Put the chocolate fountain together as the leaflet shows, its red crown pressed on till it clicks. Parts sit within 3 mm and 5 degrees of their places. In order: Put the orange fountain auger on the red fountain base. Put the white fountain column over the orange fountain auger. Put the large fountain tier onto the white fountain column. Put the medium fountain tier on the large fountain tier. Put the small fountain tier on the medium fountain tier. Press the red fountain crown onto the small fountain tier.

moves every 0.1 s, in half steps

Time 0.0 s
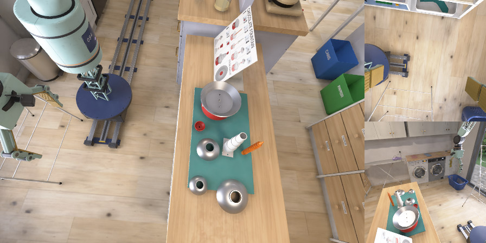C567 R393650301500600500491500400176e376471369

hold
B500496500
B500486500
B500472500
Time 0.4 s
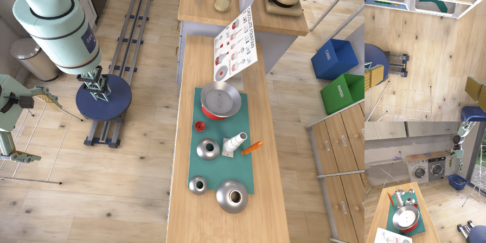C567 R393650298500600499491499400176e376471368

B500459500
B500449500
B501443500
B501440500
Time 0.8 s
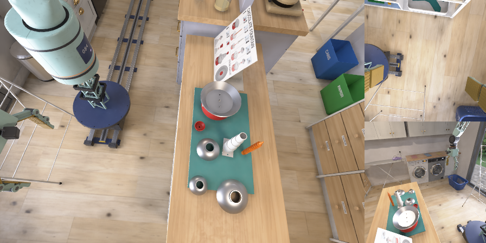C567 R391650277500600499491499400176e374471348

B500441500
B500447500
B500456500
B500468500
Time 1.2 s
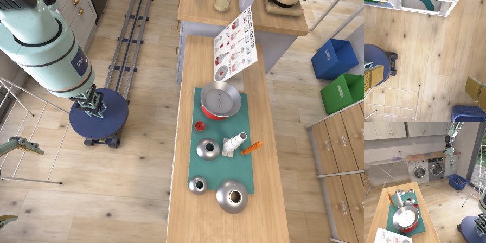C567 R389651256500600500491500400176e372471326

B500482500
hold
hold
hold
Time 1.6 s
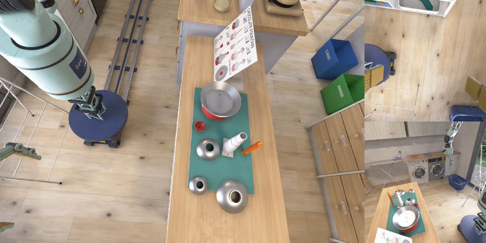C567 R389650253500600500491500400176e372471321

hold
hold
hold
hold
R518500505500500500460
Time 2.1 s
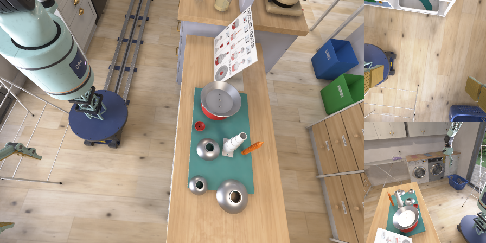C567 R389651253500600500491500400176e372471321

R540500508500500500460
R574500516500500500460
R598500519500500500460
R611500524500500500460
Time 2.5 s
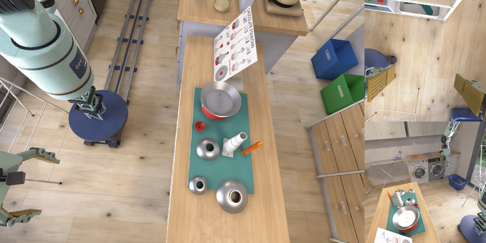C567 R405650257500600500491500400129e380471323

R616500524501500498460
R615500526501500496460
R616500524501498496460
R615500526501498496460
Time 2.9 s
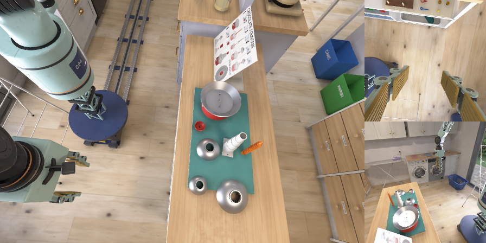C567 R429650262499600500491500400071e394473326

R614500523501500496468
R614500523
R616502524502500494500
R616502524
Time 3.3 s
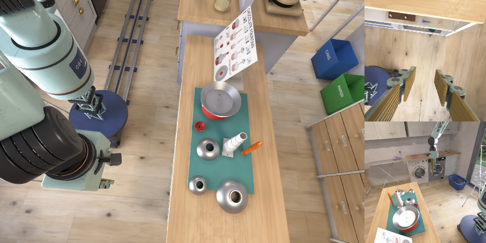C567 R453651267500600500491500400046e407476329

R614500523500498493500
R615500526
R614500523
R615500522
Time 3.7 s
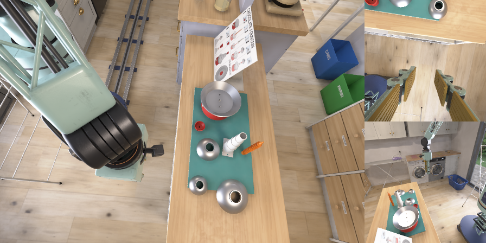C567 R477650272501600499491500400046e419481333

R614500523
R616502524500500493500
R616500524
R614500523
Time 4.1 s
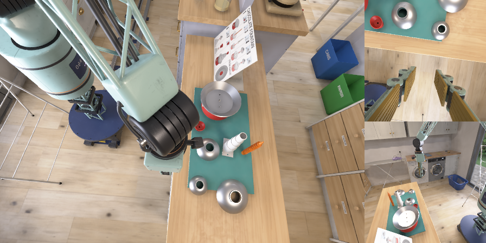C567 R500650277502600500491500400046e432486336

R617500523
R614502523499500494500
R614502523500500493500
R614502523
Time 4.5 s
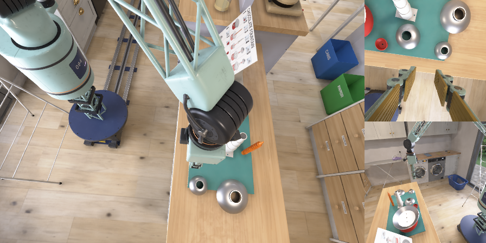C567 R524650282503600500491500400046e445494339

R615502522
R615504522
R616502524499500494500
R614502523
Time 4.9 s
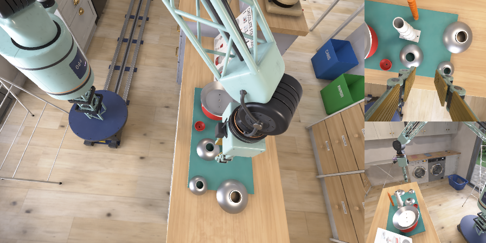C567 R548651287503600500491500400046e458505342

R614502523
R615504522500500493500
R618504521
R617504523
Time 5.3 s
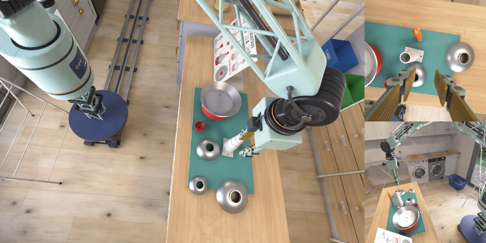C567 R572651292505600500491501400046e471519344

R615506522
R609508520
R599508518
R575508514
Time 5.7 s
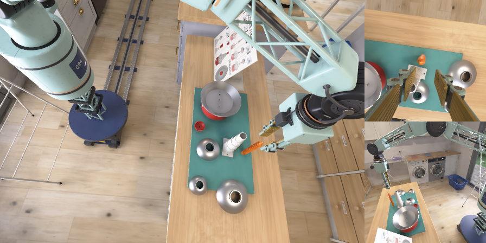C567 R593652297505600500491501400046e484540347

R549506506
R524504499
hold
hold
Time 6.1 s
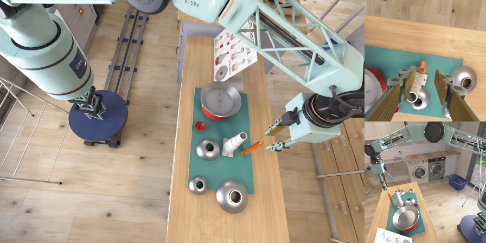C567 R598653298506600500491500400046e488548347

R498498499
R498502499
R501518503498498499500
R500540507498494499500
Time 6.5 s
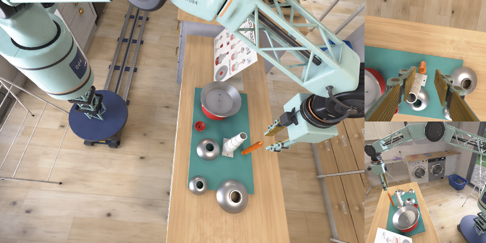C567 R598655298507600499492500400046e487547347

R498570511500484500500
R498590511501474498500
R498600506501472498500
R501594503499476497500
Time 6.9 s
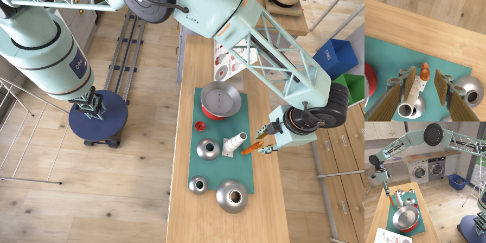C567 R597673300507600501509501400046e489553347

R500570500498486499500
R500546500
R500518500
hold
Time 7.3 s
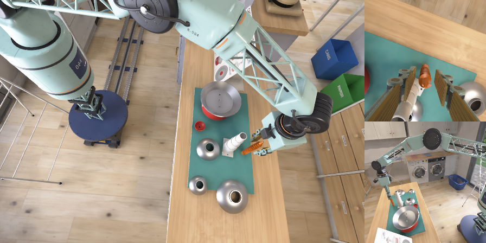C567 R597682300507600501513500401046e491558346

R500500500
hold
R500500500500500500460
R500502500500500500460
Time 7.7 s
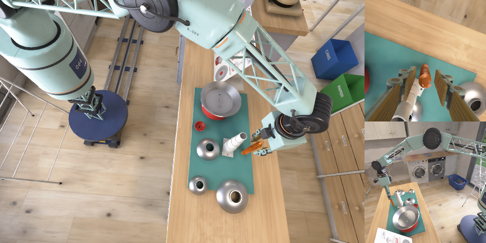C567 R597682300507600501513500401045e491558346

R500500500500500500460
R500500500500500500460
hold
hold
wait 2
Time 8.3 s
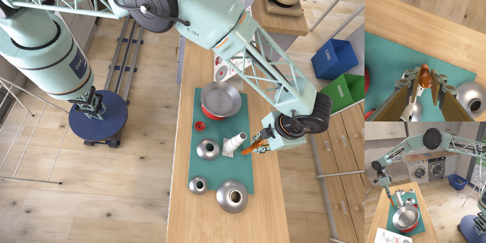C567 R597682300507600501513500401024e491558346

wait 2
R500498500
R500490500
R499478502
R497460505
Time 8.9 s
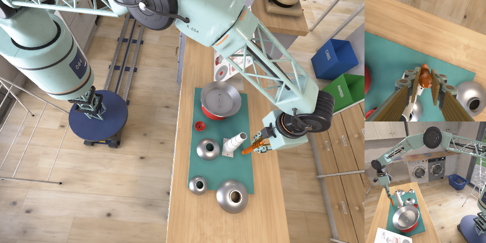C567 R597679300507600501513500401024e491556346

R494446513
R484436535
R472436560
R463438577
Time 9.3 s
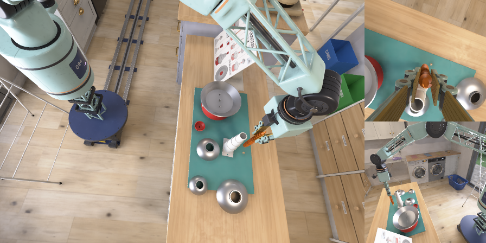C567 R593667309508600500513499401024e487541351

R461442584
R458450588502500504500
R458454592
R458460592
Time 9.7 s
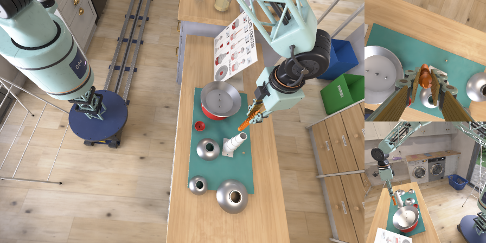C567 R585656327509600499513498401024e480520363

R457466594
R456474595
R454480597
R456488598
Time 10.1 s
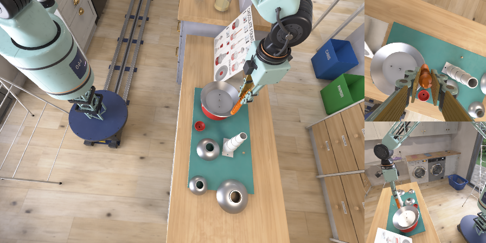C567 R575651347509600499513498401024e473505374

R456496598
R458506592
R463512581
R473514559
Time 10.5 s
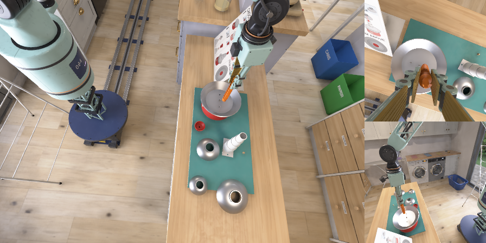C567 R567653365508600499513498401024e469497385

R484510535
R494506516
R499504504
hold
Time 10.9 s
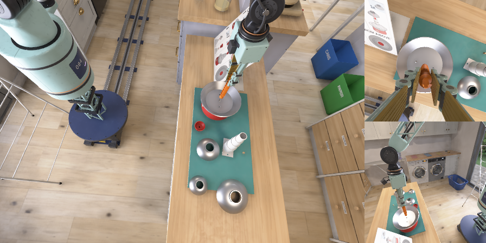C567 R566654368507600501513500401024e469497387

hold
R501512498
R501526498
R503534499
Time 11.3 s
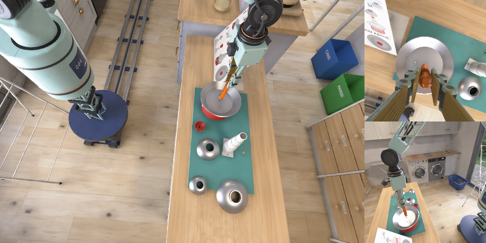C567 R566657368507600501513500401024e470498386

R502530501
R500526500
R498526499
R500522500
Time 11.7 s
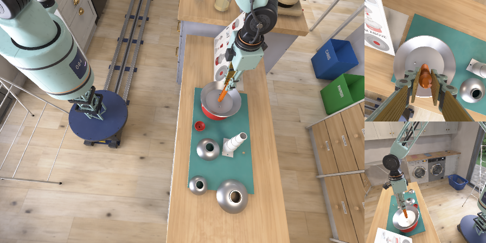C567 R566663368507600501513500401024e473501386

R500516500
R500510500
hold
hold
R500500500
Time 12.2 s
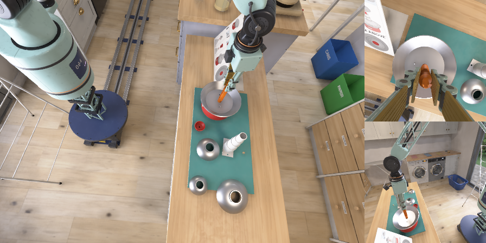C567 R566664368507600501513500401024e474502386

hold
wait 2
R500500500500500500530
hold
hold
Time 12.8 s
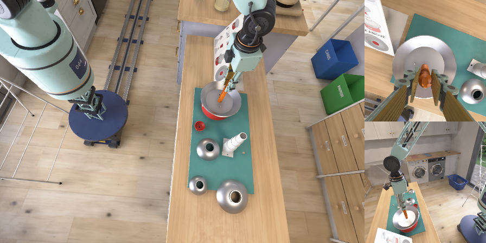C567 R566664368507600501513500401033e473502386

hold
hold
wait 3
R500498500
R499490502
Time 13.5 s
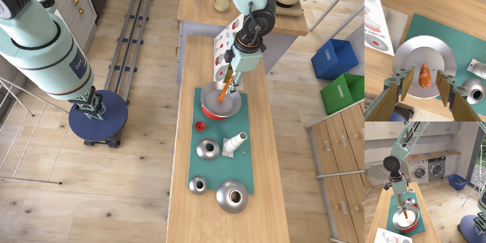C567 R566664368507600501513500401054e473502386

R499472502
R499442502
R501416498
R502402494501500503500
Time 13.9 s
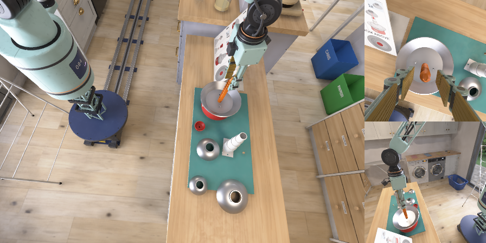C567 R566654368508600501513500401054e469496387

R505410482
R507436464
R511468445499500504500
R514504421
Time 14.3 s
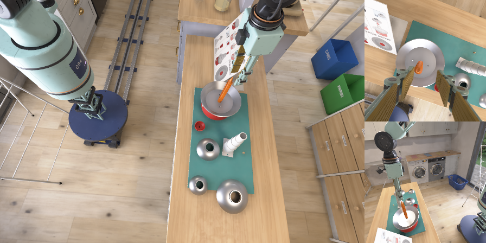C567 R567639361506600501513500401054e465492384

R518532404499500504500
R519548395499500504500
R520554398
R519556400499500502500
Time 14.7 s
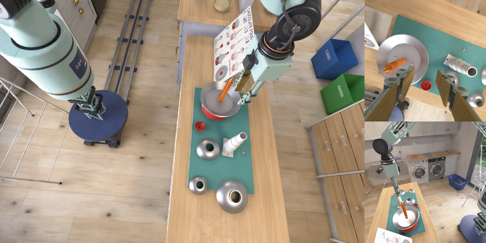C567 R571647341502600501513501401054e471504372

R516552400497500501500
R520552398497502501500
R519546400497500501500
R519538402497500501500
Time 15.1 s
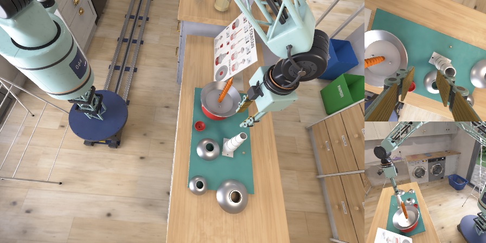C567 R575657321500600502513502401054e478519359

R516530415
R511518440
R507510464
R503502485
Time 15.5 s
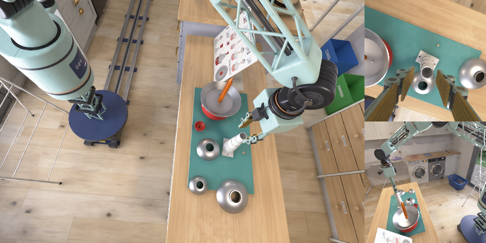C567 R577661307500600502513502401054e480528351

hold
hold
hold
R502516501
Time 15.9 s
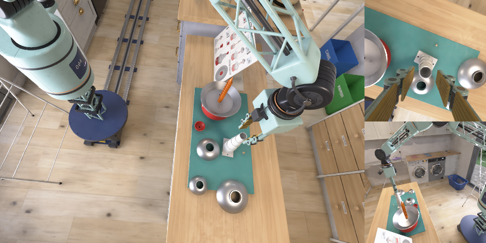C567 R577661307500600501513501401054e480528352

R502532501498500499500
R502554501
R500562500
R501554498
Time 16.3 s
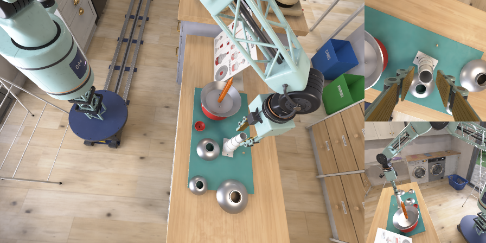C567 R577671307500600500513500401054e482532351

R500536500
R499514502
hold
R500500500
